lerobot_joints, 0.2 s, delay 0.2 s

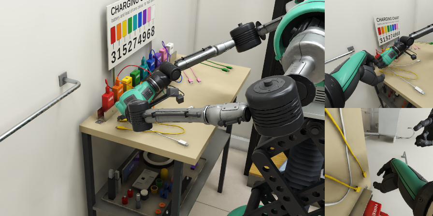R joints 60 2 -80 59 55 -20 -62, 581 190 60, 76 17 -63, -22 98 0, 12, tips 15 28 125, 15 66 126, 6 43 75, -10 40 67, -21 39 60. L joints 26 84 -45 97 162 -41 -68, 455 297 163, 6 -62 -78, -79 45 -42, 15, tips 15 -26 124, 15 -68 125, 6 -43 74, -10 -40 66, -21 -39 59. Torso joints 309. Base. Camera 17 1188 744, 33 -80 -50, -91 -40 4
{"right_j1.pos": 59.7, "right_j2.pos": 1.5, "right_j3.pos": -80.4, "right_j4.pos": 58.9, "right_j5.pos": 55.1, "right_j6.pos": -20.0, "right_j7.pos": -62.2, "right_grip.pos": 12, "right_thumb_x.pos": 14.8, "right_thumb_y.pos": 28.1, "right_thumb_z.pos": 124.6, "right_index_x.pos": 14.9, "right_index_y.pos": 66.0, "right_index_z.pos": 125.8, "right_middle_x.pos": 6.4, "right_middle_y.pos": 43.4, "right_middle_z.pos": 74.6, "right_ring_x.pos": -9.7, "right_ring_y.pos": 40.4, "right_ring_z.pos": 66.6, "right_little_x.pos": -20.7, "right_little_y.pos": 39.0, "right_little_z.pos": 59.7, "left_j1.pos": 26.3, "left_j2.pos": 83.7, "left_j3.pos": -45.4, "left_j4.pos": 96.7, "left_j5.pos": 162.3, "left_j6.pos": -40.7, "left_j7.pos": -68.4, "left_grip.pos": 15, "left_thumb_x.pos": 15.2, "left_thumb_y.pos": -25.9, "left_thumb_z.pos": 123.9, "left_index_x.pos": 15.3, "left_index_y.pos": -68.0, "left_index_z.pos": 125.3, "left_middle_x.pos": 6.4, "left_middle_y.pos": -43.4, "left_middle_z.pos": 74.4, "left_ring_x.pos": -9.7, "left_ring_y.pos": -40.3, "left_ring_z.pos": 66.0, "left_little_x.pos": -21.3, "left_little_y.pos": -39.0, "left_little_z.pos": 59.3, "t1.pos": 308.5, "forward.pos": 0.0, "left.pos": 0.0, "turn_left.pos": 0.0}

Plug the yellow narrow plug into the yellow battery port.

{"right_j1.pos": 59.6, "right_j2.pos": 1.1, "right_j3.pos": -80.7, "right_j4.pos": 58.0, "right_j5.pos": 56.0, "right_j6.pos": -19.3, "right_j7.pos": -63.0, "right_grip.pos": 12, "right_thumb_x.pos": 14.3, "right_thumb_y.pos": 28.2, "right_thumb_z.pos": 124.9, "right_index_x.pos": 14.8, "right_index_y.pos": 65.7, "right_index_z.pos": 125.8, "right_middle_x.pos": 6.3, "right_middle_y.pos": 43.5, "right_middle_z.pos": 74.9, "right_ring_x.pos": -9.8, "right_ring_y.pos": 40.4, "right_ring_z.pos": 66.7, "right_little_x.pos": -20.8, "right_little_y.pos": 39.1, "right_little_z.pos": 59.1, "left_j1.pos": 26.3, "left_j2.pos": 83.7, "left_j3.pos": -45.4, "left_j4.pos": 96.7, "left_j5.pos": 162.3, "left_j6.pos": -40.7, "left_j7.pos": -68.4, "left_grip.pos": 15, "left_thumb_x.pos": 15.3, "left_thumb_y.pos": -25.7, "left_thumb_z.pos": 124.0, "left_index_x.pos": 14.6, "left_index_y.pos": -68.1, "left_index_z.pos": 125.6, "left_middle_x.pos": 6.3, "left_middle_y.pos": -43.3, "left_middle_z.pos": 73.8, "left_ring_x.pos": -9.7, "left_ring_y.pos": -40.3, "left_ring_z.pos": 65.8, "left_little_x.pos": -20.6, "left_little_y.pos": -38.9, "left_little_z.pos": 58.6, "t1.pos": 308.5, "forward.pos": 0.1, "left.pos": 0.0, "turn_left.pos": 0.0}
